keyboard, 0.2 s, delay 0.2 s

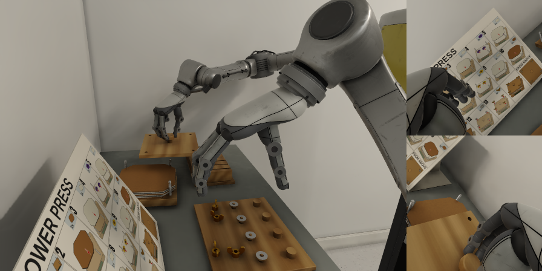R -113 299 848, -1 100 0, -80 0 -60, 21, tips 15 28 134, 26 64 135, 6 65 135, -11 46 60. L 63 197 357, 0 100 0, 100 0 5, 104, tips 9 10 133, 25 -112 135, 6 -113 135, -11 -113 131. Base. Camera 454, 1 33 94, 100 -2 0

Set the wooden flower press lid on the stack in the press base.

R> d8 f3 s7 x15
